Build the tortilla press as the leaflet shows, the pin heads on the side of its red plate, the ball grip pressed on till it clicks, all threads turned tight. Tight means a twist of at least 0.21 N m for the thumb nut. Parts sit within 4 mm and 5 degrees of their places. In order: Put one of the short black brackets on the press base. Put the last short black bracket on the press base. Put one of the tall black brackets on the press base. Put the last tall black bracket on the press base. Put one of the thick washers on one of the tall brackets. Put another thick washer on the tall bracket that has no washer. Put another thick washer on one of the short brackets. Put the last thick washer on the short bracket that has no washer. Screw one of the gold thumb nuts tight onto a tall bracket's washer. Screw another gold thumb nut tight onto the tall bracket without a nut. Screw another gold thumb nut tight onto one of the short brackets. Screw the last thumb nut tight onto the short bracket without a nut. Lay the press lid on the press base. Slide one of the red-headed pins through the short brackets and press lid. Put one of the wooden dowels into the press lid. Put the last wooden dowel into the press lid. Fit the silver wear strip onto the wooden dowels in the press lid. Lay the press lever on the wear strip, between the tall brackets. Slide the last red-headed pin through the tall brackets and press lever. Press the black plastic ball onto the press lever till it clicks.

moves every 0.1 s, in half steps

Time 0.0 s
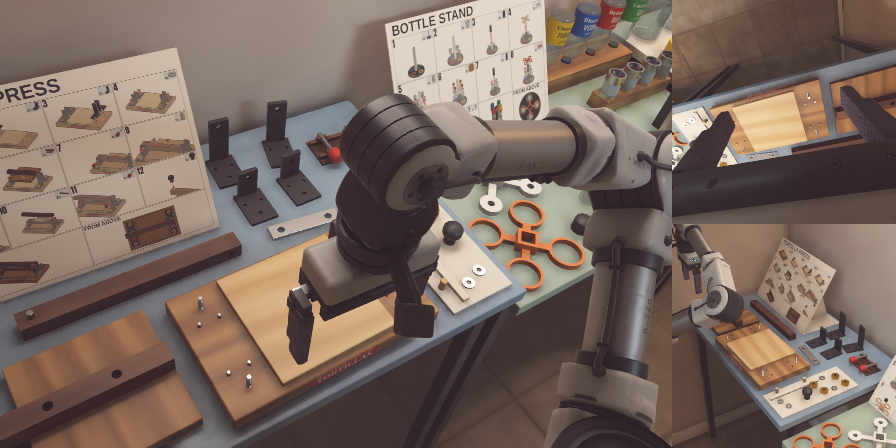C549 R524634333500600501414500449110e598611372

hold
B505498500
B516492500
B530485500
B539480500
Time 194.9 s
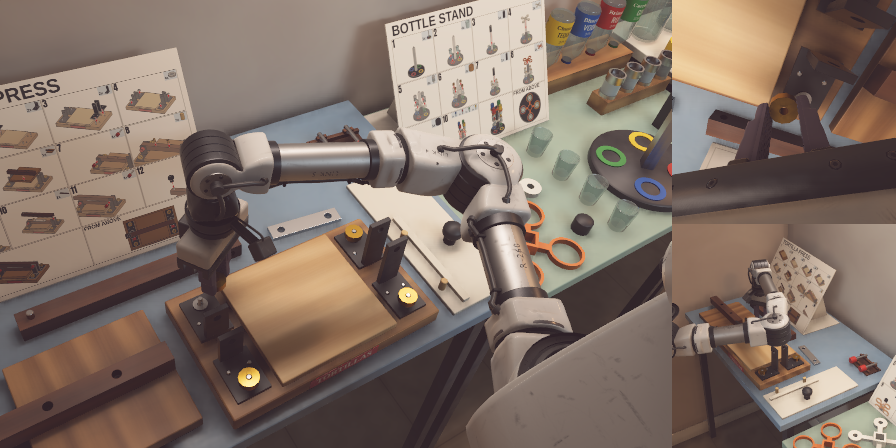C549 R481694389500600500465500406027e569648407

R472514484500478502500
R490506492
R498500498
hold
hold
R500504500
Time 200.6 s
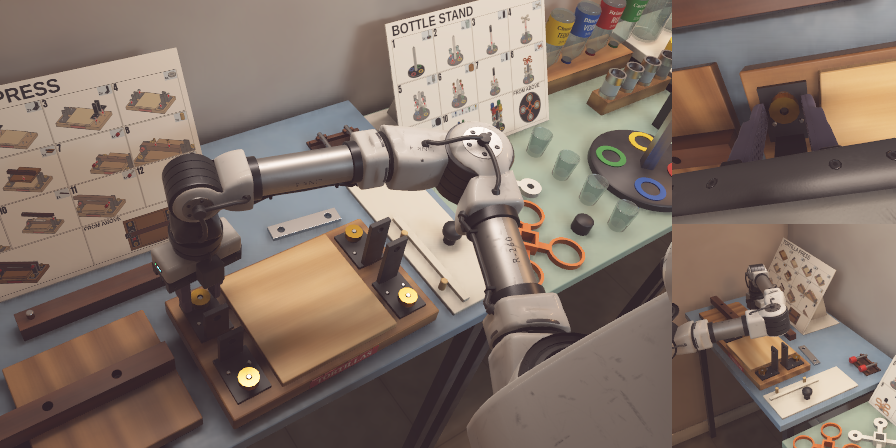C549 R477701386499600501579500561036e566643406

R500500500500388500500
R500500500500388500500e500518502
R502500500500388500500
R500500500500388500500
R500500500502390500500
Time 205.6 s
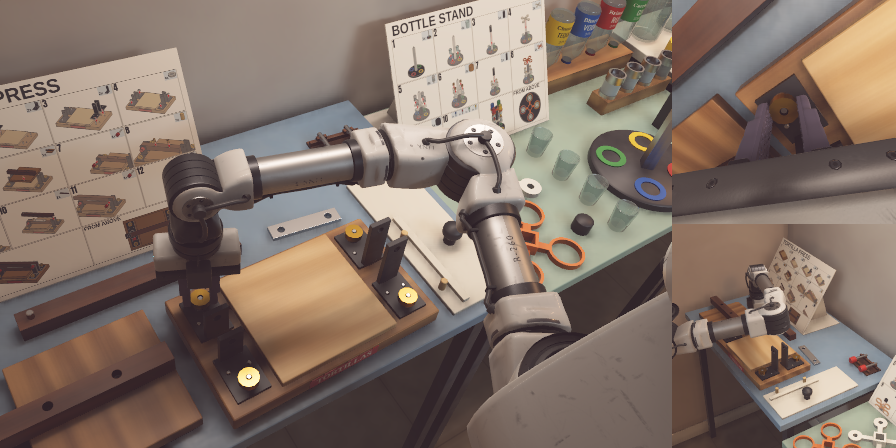C549 R477701386499600500600501509027e566641406

R500500500500614500500
R500500500500614500500
R500500500500614500500
R500500500500606500500
R500500502500566500500
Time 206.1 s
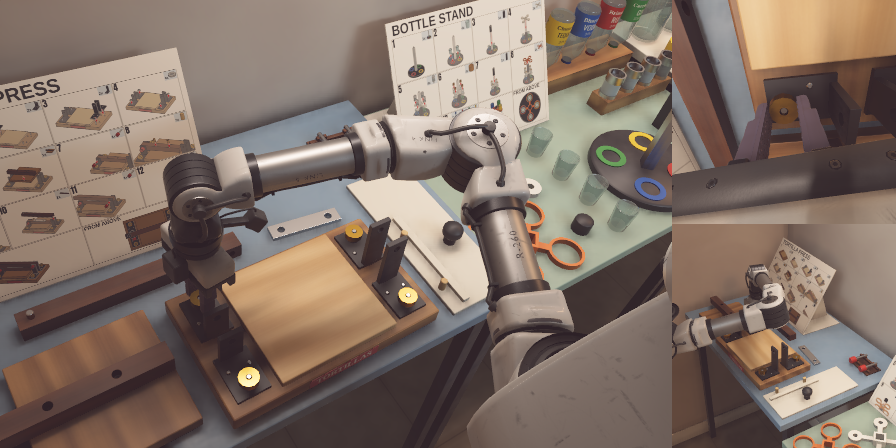C549 R477701386499600500560501420027e566635405

R500500502500524500500
hold
hold
R500500500500500500510
R500500500500500500509
hold
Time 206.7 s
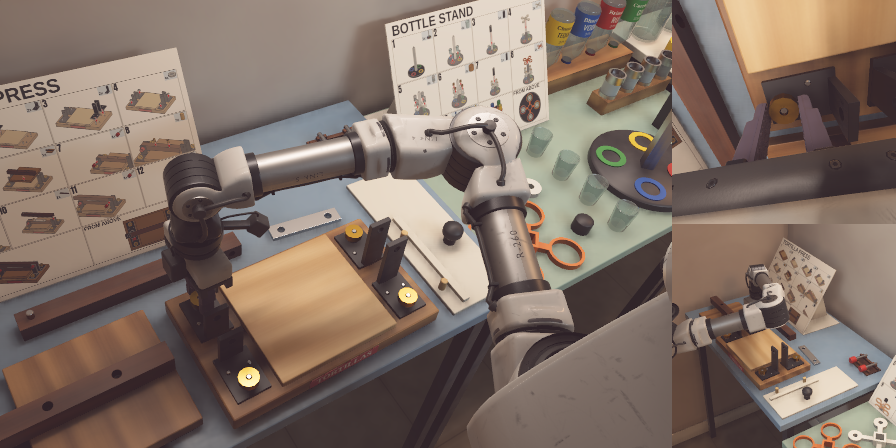C549 R477701386499600500556500417036e566635405

hold
R500500500500492500500
R500500500500452500500e500518504
R500500500500410500500
R498500500500392500500
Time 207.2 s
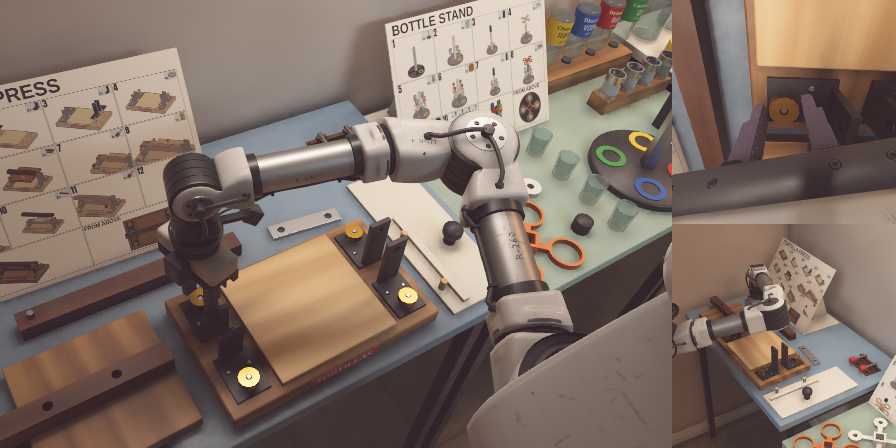C549 R477701386499600500581501442036e566638406

R498500500500390500500
R500500500500388500500
R500500500500388502500
R500500500500388502500
R500500500502390500500
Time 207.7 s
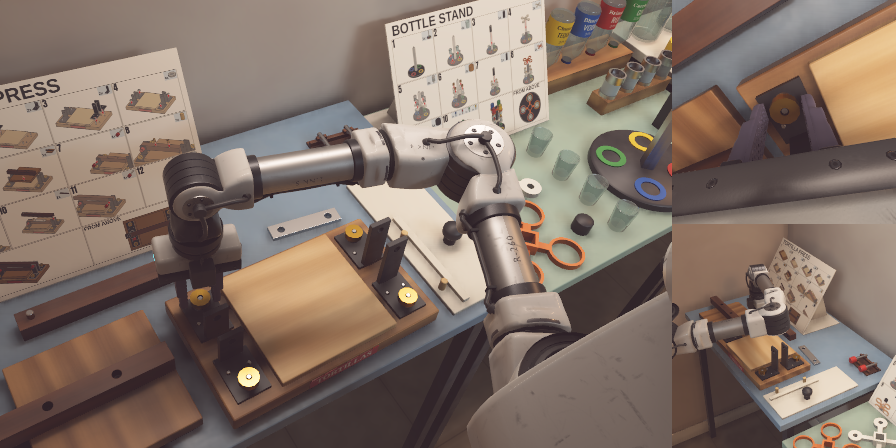C549 R477701386499600500591501542036e566642406

R500500500502390500500e498518502
R500500498500388500500
R500500500500388500500
R500500500500388500500
R500500500500388500500
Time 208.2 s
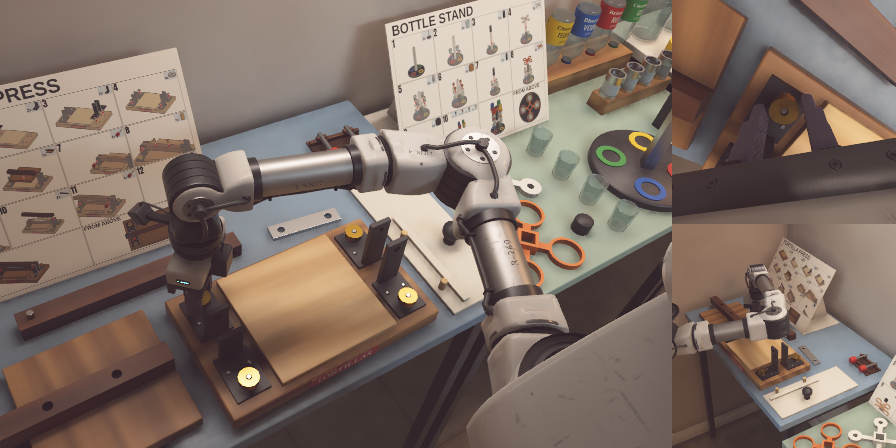C549 R477701386499600500508500600036e566645407

R500500500500390500500
R500500500500390500500
R500500500500388500500
R500502500500388500500e502516502
R502502500500388500500
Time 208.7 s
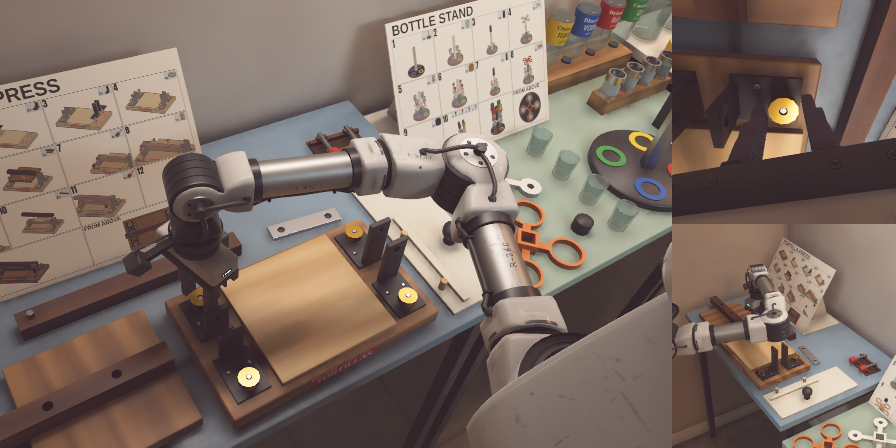C549 R477701386499600500417499556036e566648407

R500500500500388500500
R500500500500390500500
R500500500500390500500
R500500500500388500500e496512500
R500500500500388500500
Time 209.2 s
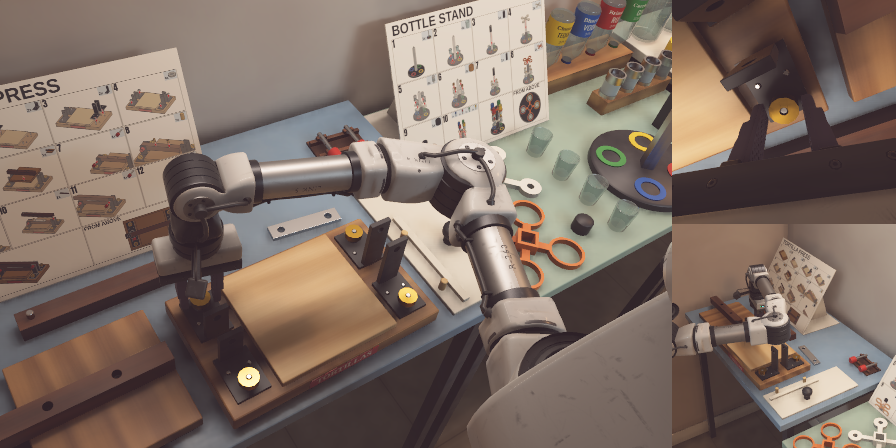C549 R477701386499600500411499455036e566651407

R500500500500388500500
R500500500502390500500
R500500500500398500500
R500500500500436500500
R500500500500476500500
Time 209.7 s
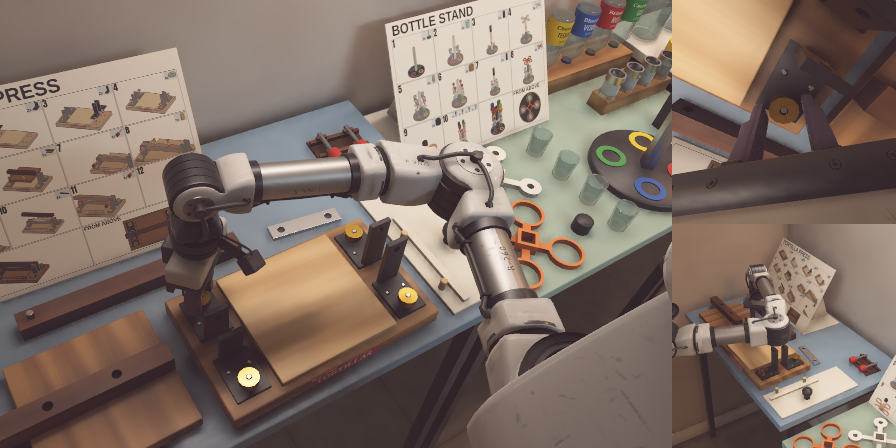C549 R477701386499600500480500402036e566652407

hold
hold
R500500500500502500485
hold
hold
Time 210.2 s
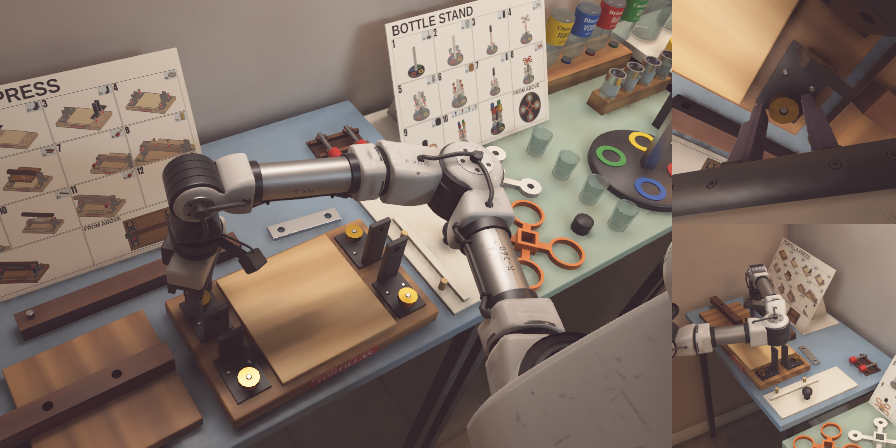C549 R477701386499600500482500402036e566652407

hold
hold
hold
R500500500500508500500
R500500500500546500500
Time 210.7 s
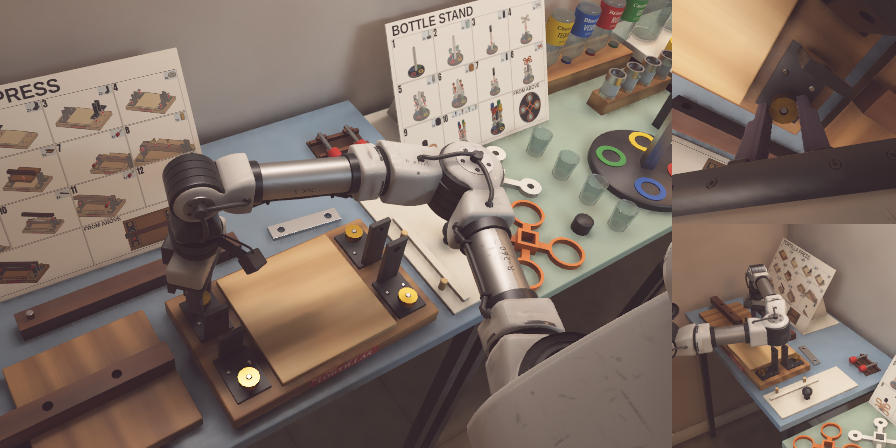C549 R477701386499600500479500402027e566652407

R500500500500588500490e500500500
R500500500500608500500
R500500500500610500500
R500500500500612500500
R500500500500612500500
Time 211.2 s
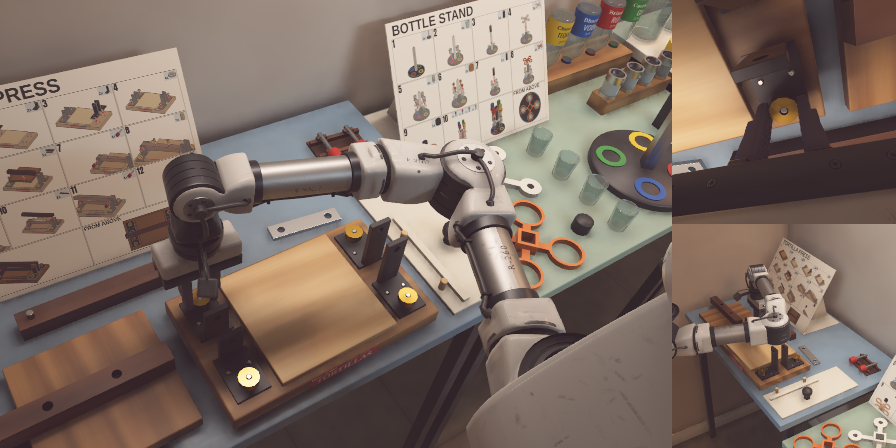C549 R477701386499600500413499451027e566650407

R500500500500612500500
R500500500500612500500e500498500
R500500500500610500500
R500500500500610500500
R500500500500612500500
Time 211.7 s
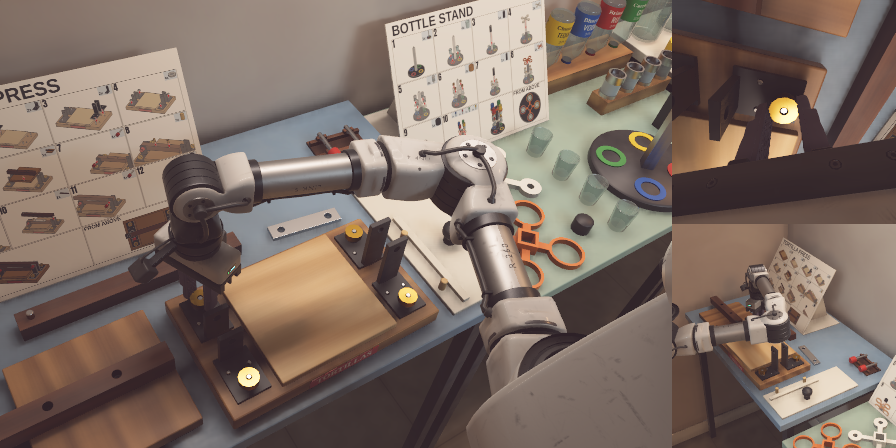C549 R477701386499600500414499551027e566648407

R500500500500612500500
R500500500500612500500
R500500500500612500500
R500500500500612500500e500496500
R500500500500612500500
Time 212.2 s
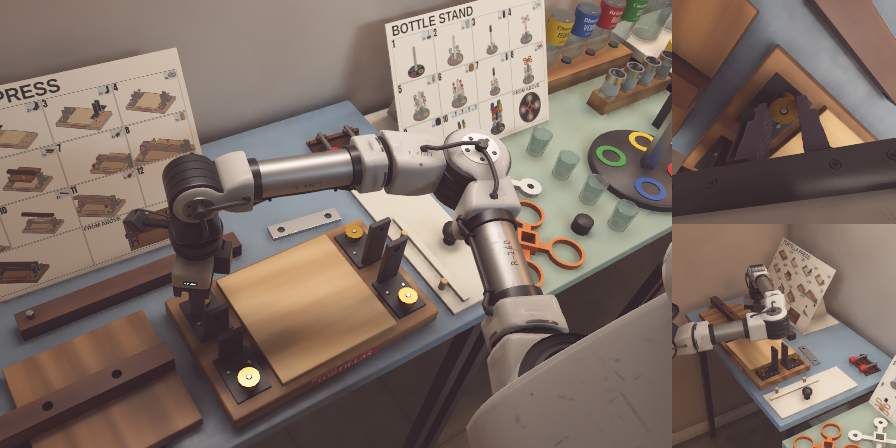C549 R477701386499600500514500599027e566646407

R500500500500610500500
R500500500500610500500
R500500500500612500500
R500500500500612500500
R500500500500612500500
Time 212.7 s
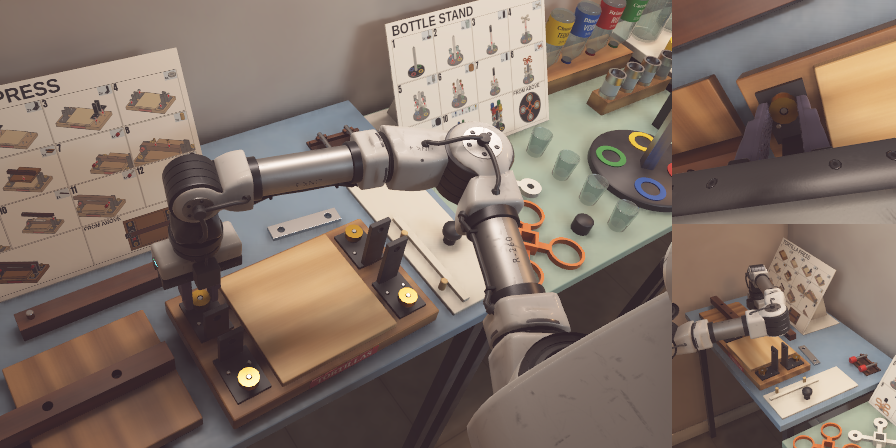C549 R477701386499600500588500547027e566642406

R500500500500612500500
R500500500500612500500
R500500500500612500500e502488498
R500500500500610500500
R500500500500602500500
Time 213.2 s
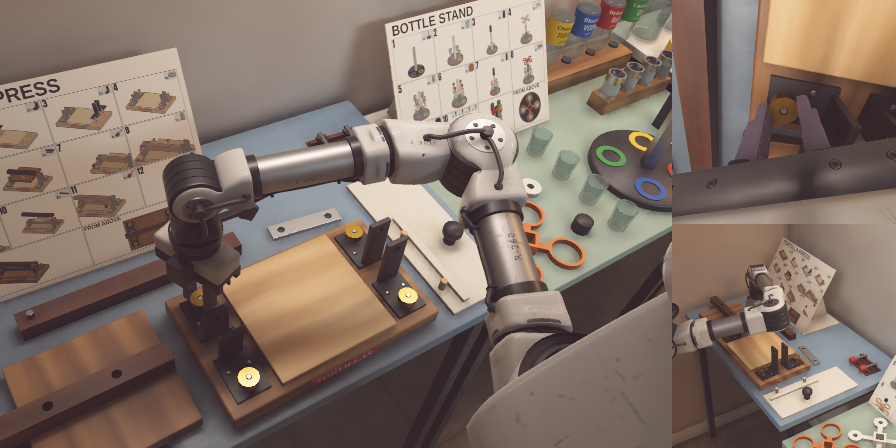C549 R477701386499600500578501437027e566638405

R500500500500564500500
R500500500500524500500
hold
hold
R500500500500500500510
R500500500500500500509
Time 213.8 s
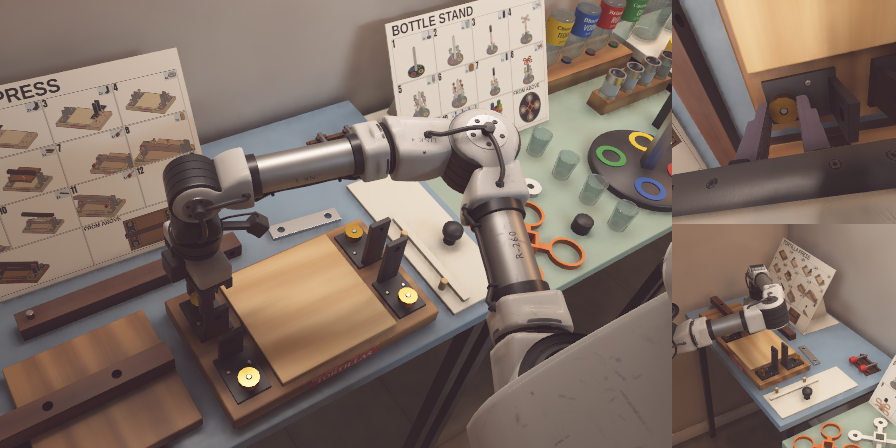C549 R477701386499600500557501418027e566636405

hold
hold
R500500500500492500500
R500500500500452500500
R500500500500410500500
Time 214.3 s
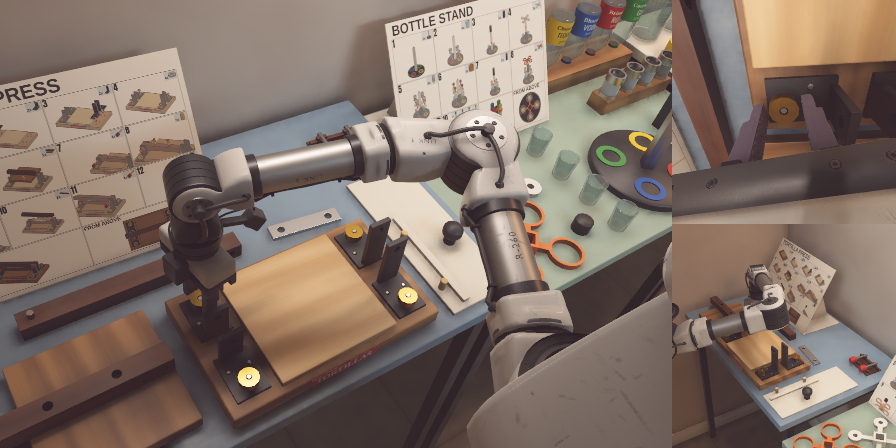C549 R477701386499600500569501427036e566637405

R500500502500392500500
R500500500500390500500e500522504
R500500500500390500500
R500500500500388500500
R500500500500388500500
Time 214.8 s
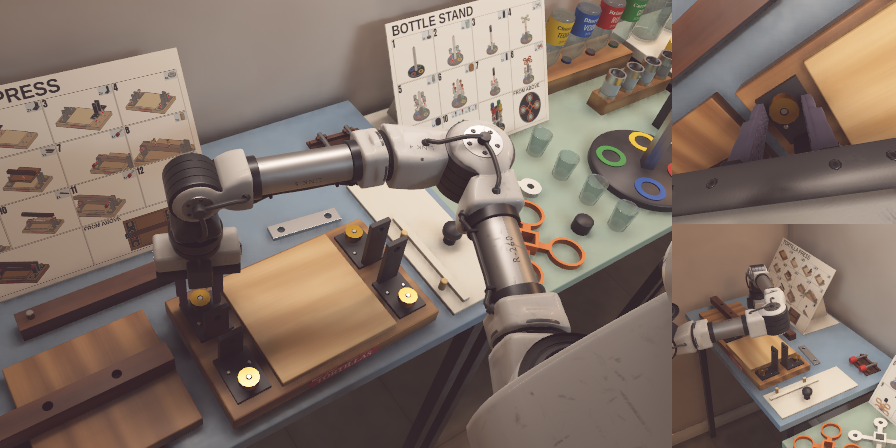C549 R477701386499600500595500533036e566641406

R500500500500388500500
R500500500500388502500
R500500500500390502500
R500500500500390500500e498518502
R500500498500388500500
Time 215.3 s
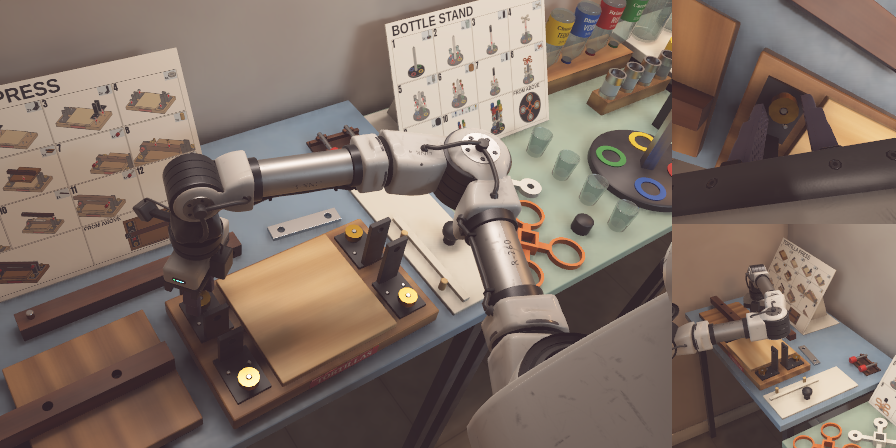C549 R477701386499600500518500598036e566645407

R500500500500388500500
R500500500502388500500
R500500500500388500500
R500502500500390500500
R500502500500390500500
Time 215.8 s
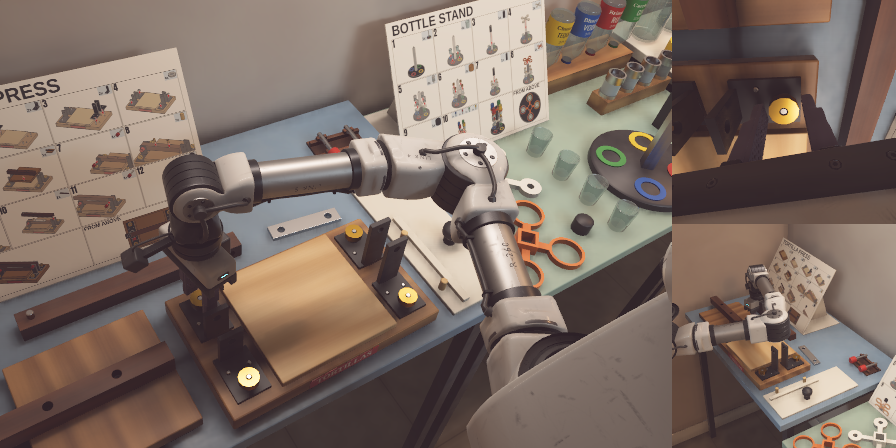C549 R477701386499600500431499572036e566648407

R500500500500388500500e502516502
R500498500500388500500
R500500500500388500500
R500500500500388500500
R500500500500390500500
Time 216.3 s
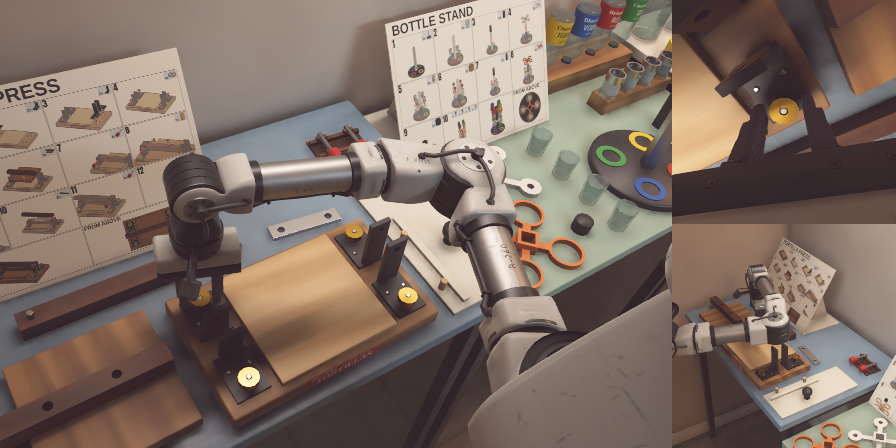C549 R477701386499600500407499464036e566650407

R500500500500390500500
R500500500500388500500e498512500
R500500500500388500500
R500500500500396500500
R500500500502436500500
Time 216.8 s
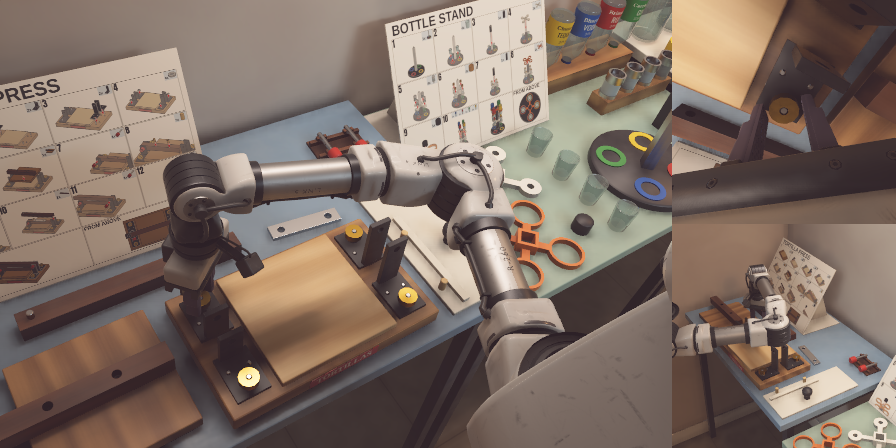C549 R477701386499600500478500402036e566652407

R500500500502478500500
hold
hold
R500500500500500500485
hold
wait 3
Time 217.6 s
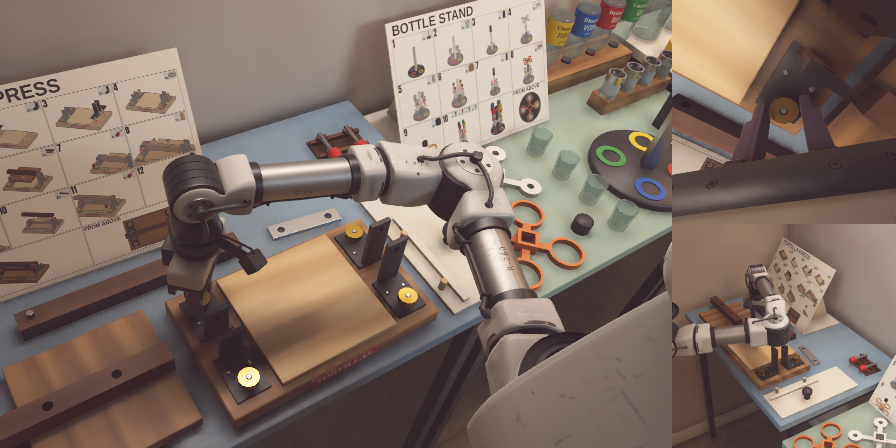C549 R477701386499600501482501402027e566652407

hold
R500500500500508500500
R500500500498548500500
R500500500498590500490
R500500500500608500500
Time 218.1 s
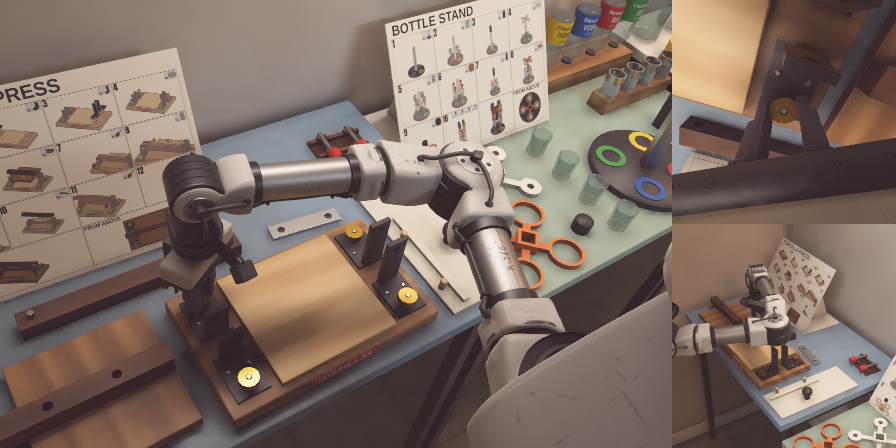C549 R477701386499600501458500409027e566651407

R500500500500610500500e500500500
R500500500500610500500
R500500500500612500500
R500500500500612500500
R500500500500612500500
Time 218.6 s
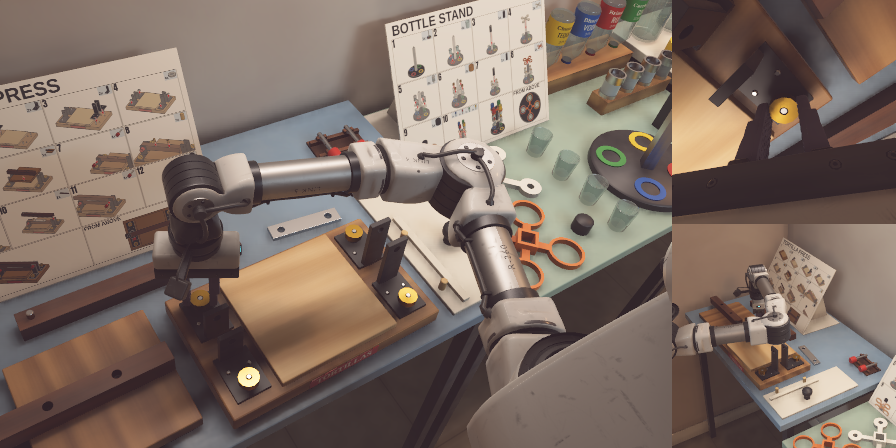C549 R477701386499600501400499501027e566650407

R500500500500612500500
R500500500500610500500
R500500500500610500500
R500500500500612500500
R500500500500612500500e502498500
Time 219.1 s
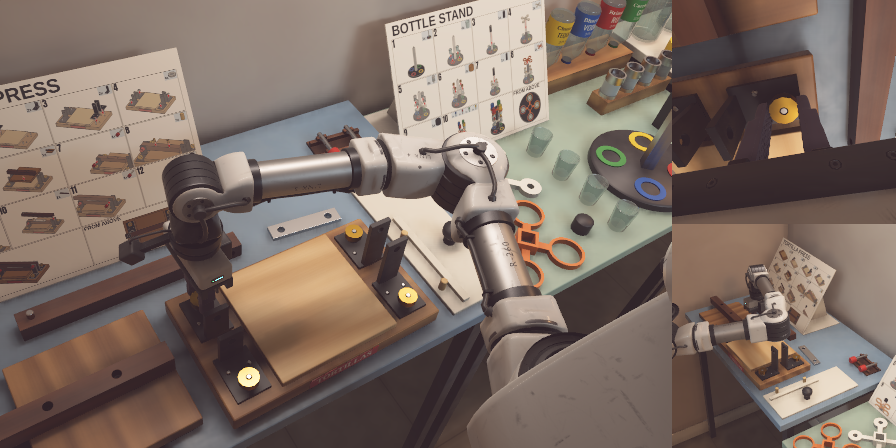C549 R477701386500600500443500582027e566647407

R500502500500612500500
R500502500500612500500
R500502500500612500500
R500502500500610500500
R500502500500610500500
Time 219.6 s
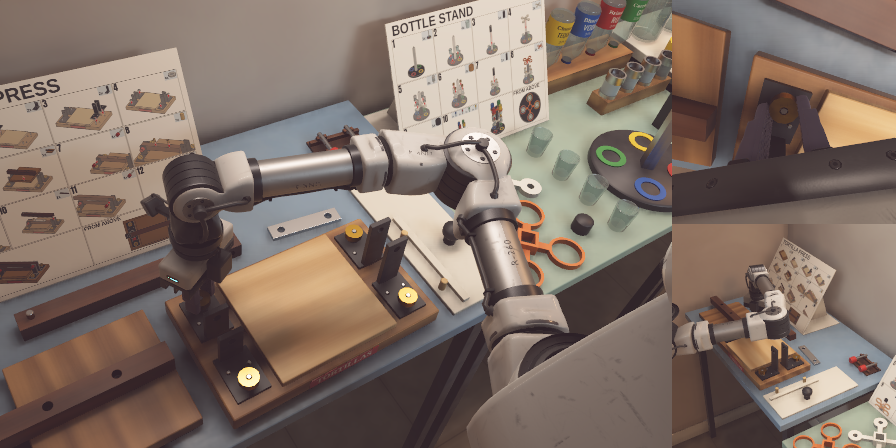C549 R477701386499600500543500590027e566645407

R500502500500612500500
R500502500500612500500
R500502500500612500500e498490498
R500502500500612500500
R500502500500610500500
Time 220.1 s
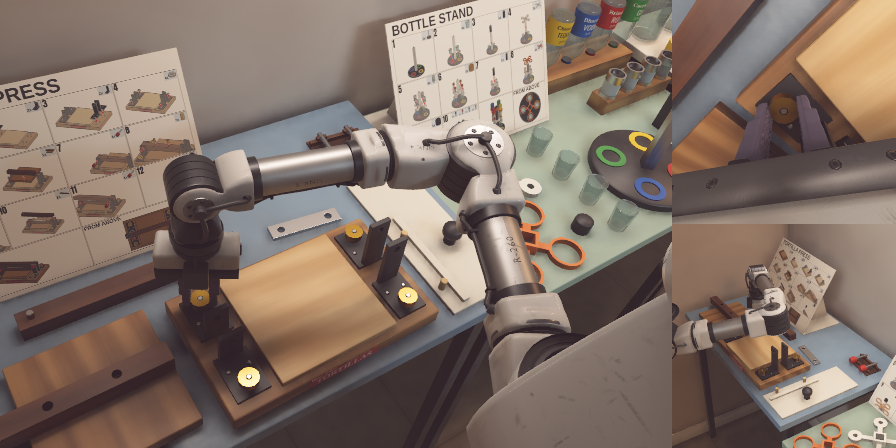C549 R477701386499600500600501496027e566641406

R500502500500610500500
R500502500500612500500
R500502500500604500500e500488498
R500502500500564500500
R500502500500522500500
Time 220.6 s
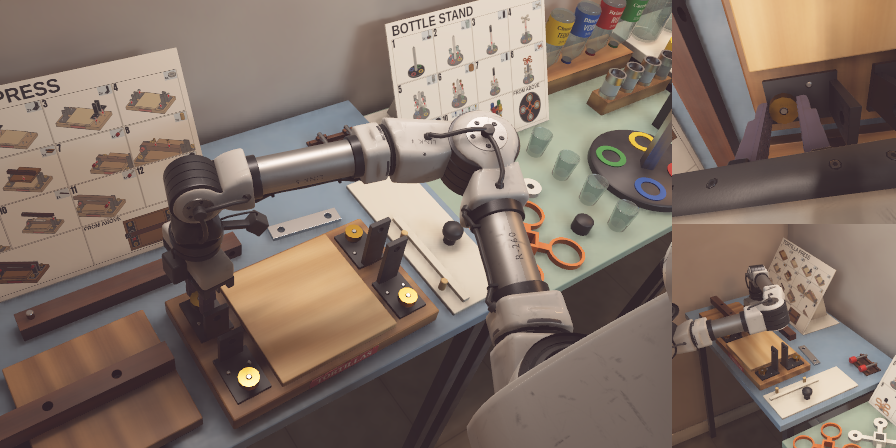C549 R477701386499600500559501419027e566637405

R500502500500504500500
hold
R500502500500500500510
R500502500500498500509
hold
hold
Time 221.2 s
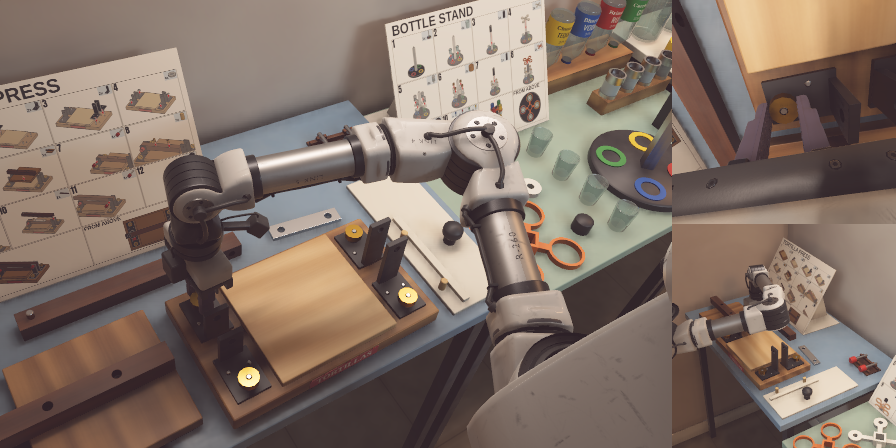C549 R477701386499600500557501418027e566637405

hold
hold
R500498500500492500500
R500498502500452500500
R500500502500408500500
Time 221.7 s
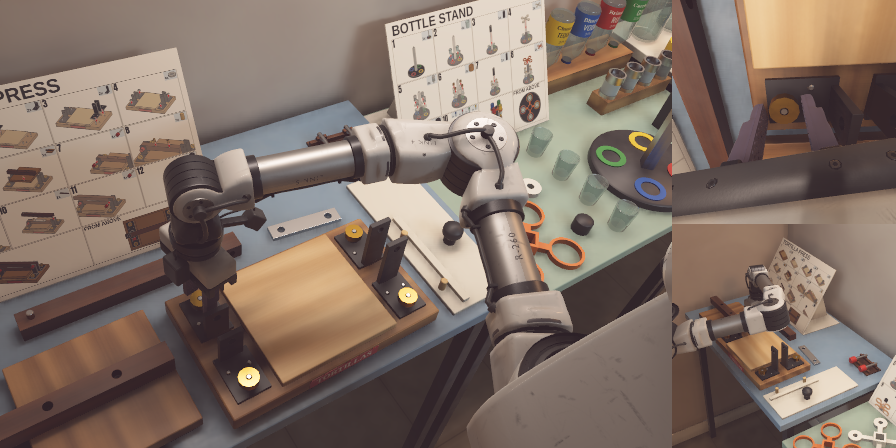C549 R477701386499600500576501435036e566638405

R500500500500388500500
R498500500500386500500
R498500500500386500500e500522504
R500500500500386500500
R500500500500384500500
